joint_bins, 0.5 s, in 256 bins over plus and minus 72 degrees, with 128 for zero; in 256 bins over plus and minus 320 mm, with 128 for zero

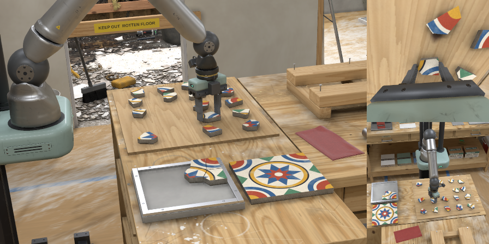R joints 7 37 6 104 -5 39 -110, 554 -22 28, 0 0 -100, 93 38 0, 54. Torso joints 536. Base. Camera 200 -1729 723, 15 91 -38, 98 -18 -5

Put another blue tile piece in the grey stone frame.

131 124 129 128 128 132 126 99 128 128 128 128
